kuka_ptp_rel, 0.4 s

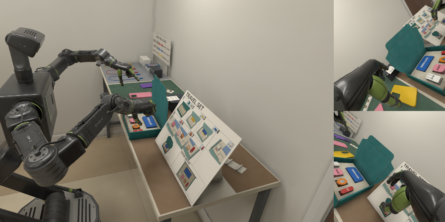R joints 97 71 -79 119 77 -46 28, 506 -209 175, 36 22 -91, 79 44 42, 56, tips 15 11 124, 23 82 126, 6 83 126, -10 40 66, -21 39 59. L joints 111 72 -94 119 79 -44 28, 505 223 181, 37 -19 -91, -80 43 -42, 65, tips 15 8 124, 15 -100 126, 6 -43 74, -10 -40 66, -21 -39 60. Torso joints 305. Base. Camera 310 -1076 680, 28 84 -47, 96 -29 6

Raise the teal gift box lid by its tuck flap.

R: PTP_REL {A1 -4.00, A2 -0.68, A3 1.03, A4 -3.86, A5 -0.71, A6 5.21, A7 17.40}
R: GRIP(55.6)
L: PTP_REL {A1 9.33, A2 -14.61, A3 1.87, A4 -12.59, A5 4.17, A6 -17.75, A7 9.53}
L: GRIP(32.3)
L: SET_thumb({thumb_x 0.0, thumb_y -12.3, thumb_z 0.3})
L: SET_index({index_x 0.0, index_y 12.0, index_z 0.3})
